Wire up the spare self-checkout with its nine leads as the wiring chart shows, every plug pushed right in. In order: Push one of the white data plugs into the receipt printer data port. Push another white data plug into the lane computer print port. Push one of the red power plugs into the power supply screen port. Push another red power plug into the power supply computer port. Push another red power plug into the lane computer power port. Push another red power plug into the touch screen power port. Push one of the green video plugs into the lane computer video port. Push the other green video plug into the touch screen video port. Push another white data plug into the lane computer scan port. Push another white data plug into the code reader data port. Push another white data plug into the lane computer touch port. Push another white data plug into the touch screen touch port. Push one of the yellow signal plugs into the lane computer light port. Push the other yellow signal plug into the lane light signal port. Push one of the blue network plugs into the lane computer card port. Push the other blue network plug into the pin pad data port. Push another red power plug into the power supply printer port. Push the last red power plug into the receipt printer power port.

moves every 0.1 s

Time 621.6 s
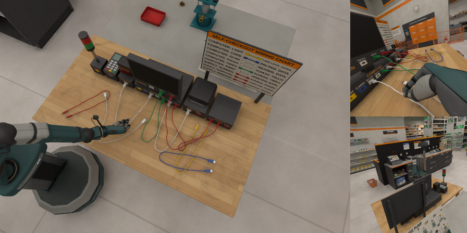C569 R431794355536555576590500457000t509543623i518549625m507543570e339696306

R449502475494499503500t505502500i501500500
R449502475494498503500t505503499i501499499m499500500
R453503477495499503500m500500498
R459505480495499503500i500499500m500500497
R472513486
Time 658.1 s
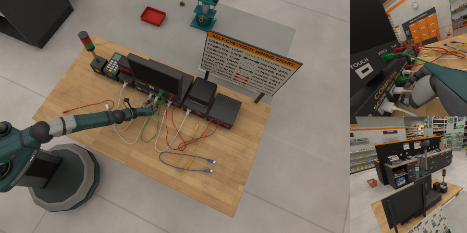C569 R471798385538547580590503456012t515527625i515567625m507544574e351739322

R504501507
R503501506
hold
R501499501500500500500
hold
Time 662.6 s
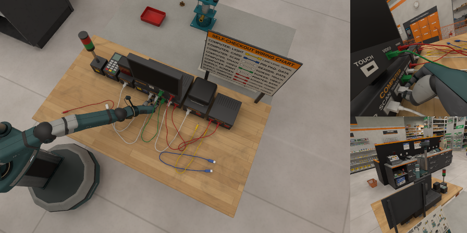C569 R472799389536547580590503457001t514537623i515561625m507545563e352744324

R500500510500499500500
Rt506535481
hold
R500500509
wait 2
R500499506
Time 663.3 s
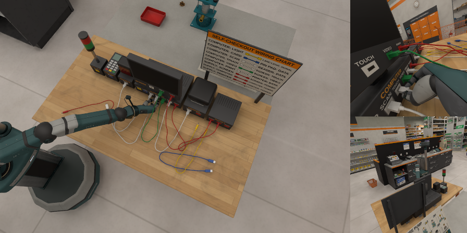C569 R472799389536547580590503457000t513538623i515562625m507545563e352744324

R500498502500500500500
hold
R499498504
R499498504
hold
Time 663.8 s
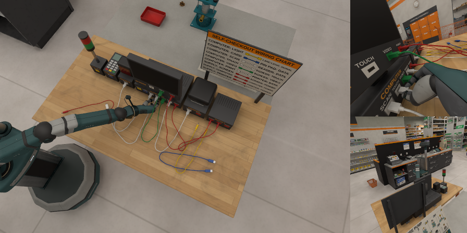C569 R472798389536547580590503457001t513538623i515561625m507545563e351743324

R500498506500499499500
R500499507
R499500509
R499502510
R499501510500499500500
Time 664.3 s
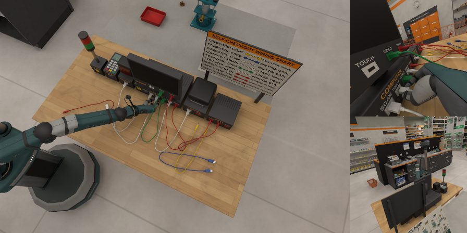C569 R472798389536547580590503457000t512538623i515562625m507545563e352744324

R499499510
R499498511
R500498511
R501499511
hold
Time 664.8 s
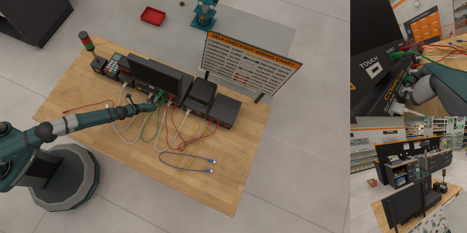C569 R473798391536547581591503458000t513538623i515562625m507545563e352745324

R499503506
R499502505
R498503506
hold
hold
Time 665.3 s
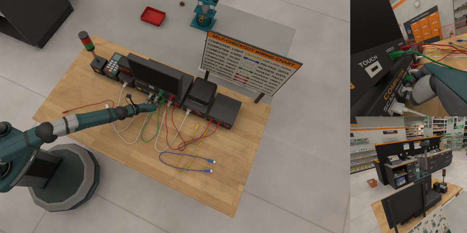C569 R473798391536547581591503458000t513538623i515562625m507545563e352747324

R498501507
hold
R498501506
hold
hold
R498500504
R498500503
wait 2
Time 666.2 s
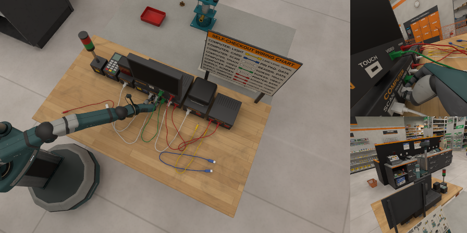C569 R473798391536547581591503458000t513538623i515562625m507545563e352746324

R498500504t506534481
hold
R498500506
R498500507500499500500
R498502509
R498503510
R497502510
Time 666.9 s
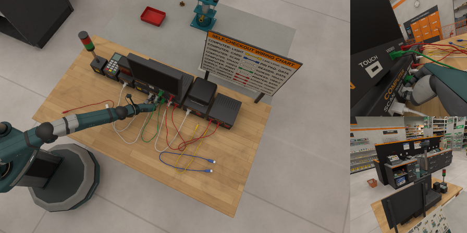C569 R473798392536547581591503458000t512539623i515562625m507545563e352747325

R497501511
R497500512500498500500
R498499512t506533482
R500500511t508533482m500500499
hold
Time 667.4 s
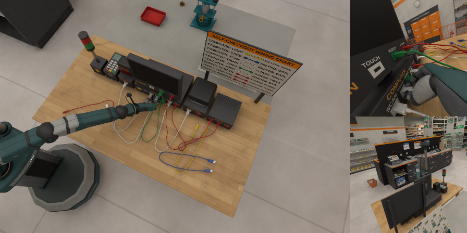C569 R473798393535547581591503458000t511540622i515563625m507545563e352748325

R499503508500499500500
R499505509
R498505508
R497505509
R498504510
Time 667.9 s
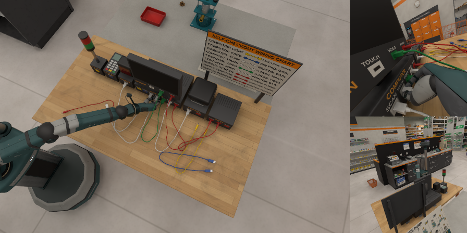C569 R473798393536547581591503458000t512540622i515563625m507545562e352749325

R498502510
hold
hold
hold
R499501506t504518493i504479493
R500500503t500501500i500499500
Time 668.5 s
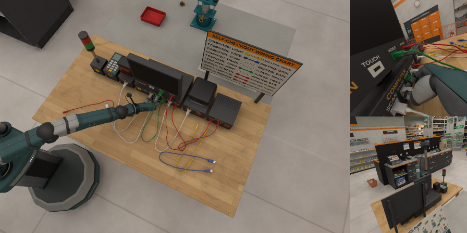C569 R473798393535547581591503458000t512539622i515563625m507545562e352749325

R500500503t500498500i500502500
Rt500496500i499504500
R499501503500499500500
R499500503
R499495500500500500500i500502500
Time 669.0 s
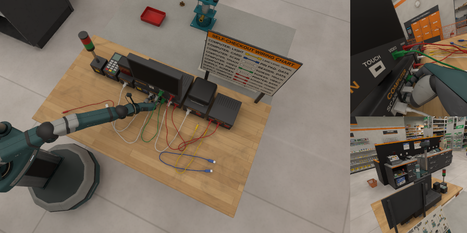C569 R473798393535547581591503459006t512535623i515567625m507545562e352748325

R498490497
R495487490500501500500
R492487484t501495501i500498500m500499505
R491491483500501500500t502494501m500499506
R492494487500501500500m500500506
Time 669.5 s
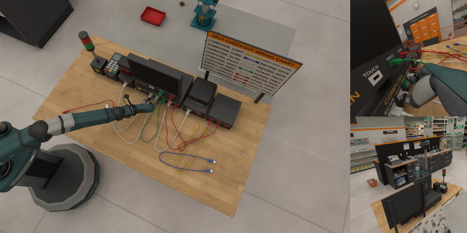C569 R470792387537547580590503457009t513531623i515567625m507544566e350736323

R495497493t502497501m499500504
hold
Rm500500502
Rt501499500m500500502
R499500499t500497500i500502500m500500502
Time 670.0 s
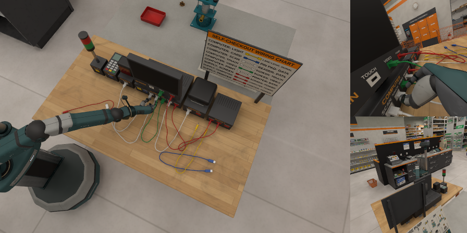C569 R469792385537547580590503456012t515528624i515566625m506544571e350733322

R494497494t500497500m500500502
R487493488500501500500m500500502
R475487484m500500502
R464483484m500500502
R455481488500499500500
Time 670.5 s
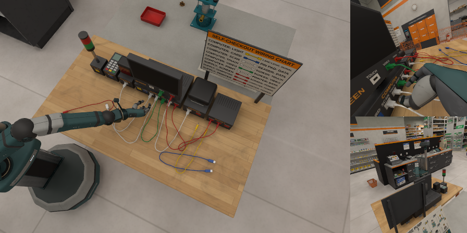C569 R458786379538547580590503456015t515526624i515569625m506543573e344719319

R451482493500498500500
R448488497499497500500
R446494500499496501500
R444499503500496501500
R444500504500495500500
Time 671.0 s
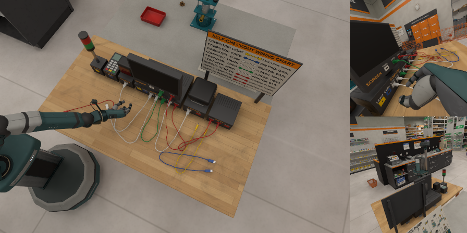C569 R431782377534547581592502460015t515526624i515569625m507544574e330699316

R444501504499495500500
R444501505499495500500
R444501505500494500500
R444502505500494500500
R444502504499494501500
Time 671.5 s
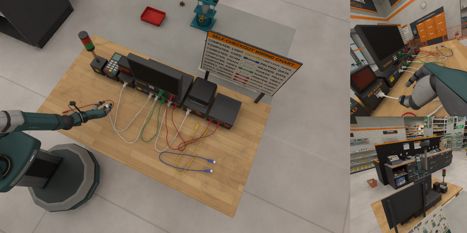C569 R402783377527548584595502469015t515526624i515569625m507544574e318689314

R445501504499494501500
R447501504500493500500
R451501504500494500500
R462501504500495500500
R474500504500496500500
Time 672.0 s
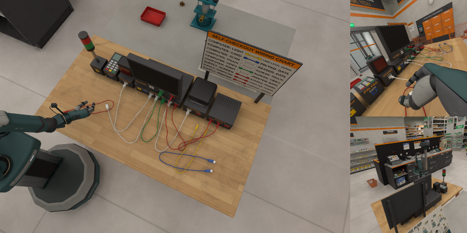C569 R379783378519548586597501478015t515526624i515569625m507544574e307683312

R486501504
R494500503
hold
hold
hold
hold
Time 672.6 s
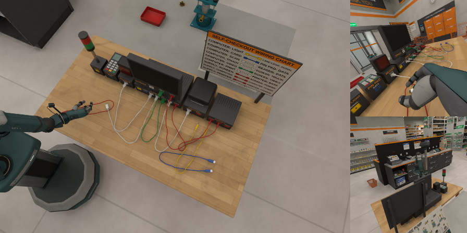C569 R377783379517548586598502479015t515526624i515569625m507544574e306683312

B503500499
B514500496
B529500491
B543499486
B553499483
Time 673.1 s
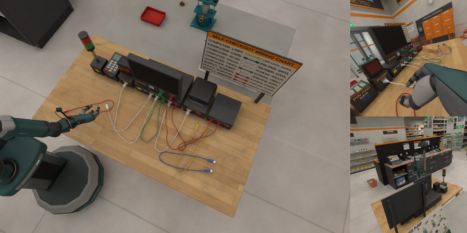C569 R391783370520548585597502476015t515526624i515569625m507544574e316683307

B560499482
B562499482
B559499481
B552499484
B541499487
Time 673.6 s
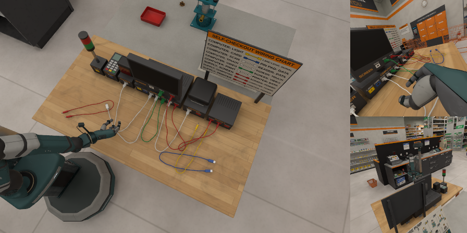C569 R422783348525548584596502471015t515526624i515569625m507544574e343683290

B528500492
B513500498
B510500506
B520500516
B536501528
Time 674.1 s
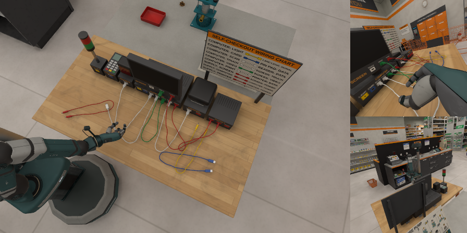C569 R429783345524548584596501472015t515526624i515569625m507544574e352683285

B549501537
B557502543
R499500501 B561502547
B561503547
B556502542
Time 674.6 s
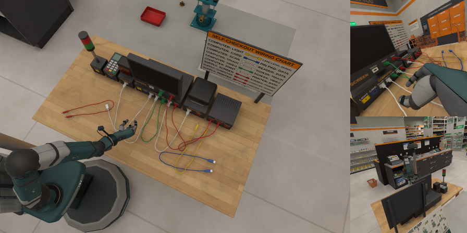C569 R442783351510548587599502488015t515526624i515569625m507544574e375683279

B546502534
B533501525
B518501513
R500499499
hold
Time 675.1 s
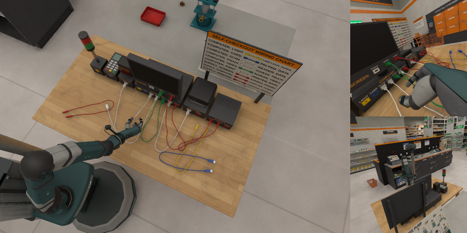C569 R448783353505548588600502494015t515526624i515569625m507544574e388683277

R500500500
hold
R500500500
hold
hold
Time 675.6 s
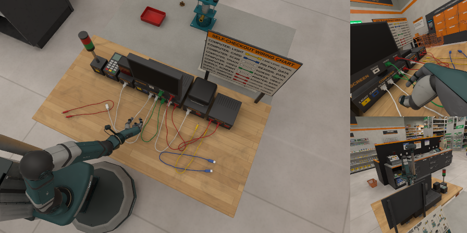C569 R448783353505548588600502494015t515526624i515569625m507544574e387683277

hold
R492501503500498500500 B500500500
R482502506500496500500
R470504511500493500500
R460506514499491500500
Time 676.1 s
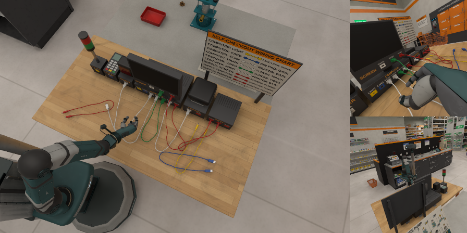C569 R439784356499548588600501500015t515526624i515569625m507544574e386683278

R453508517499489499500
R451511518499488499500
R450515519500488500500
R451517519500488500500
R453518518500488500500
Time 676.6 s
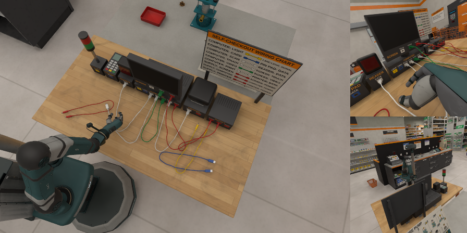C569 R415791365483550585598500520015t515526624i515569625m507544574e382684286

R457518516500489500500
R466515513500492500500
R477510509500494500500
R487504504
R494501502
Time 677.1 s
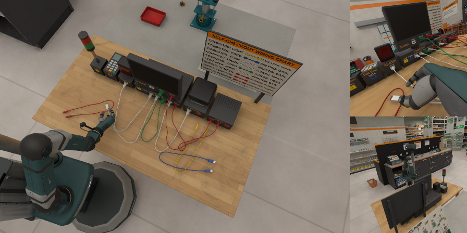C569 R402797369474550583595500530015t515526624i515569625m507544574e380688294

hold
hold
R500500500
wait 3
R498503507500499500500
R496507515500498500500
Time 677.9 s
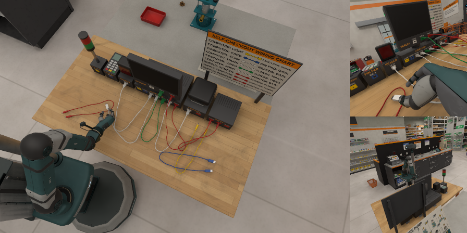C569 R401798371473550582595500531015t515526624i515569625m507544574e380689295

R494511522501497500500
R494512524501497500500
R496513518501498501500
R498514509
R499514502
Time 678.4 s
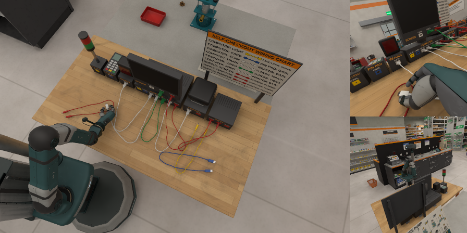C569 R399804380470548582594500535015t515526624i515569625m507544574e380696303

R499513500
hold
R500503499
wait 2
R500503500t499504500i500496500
hold
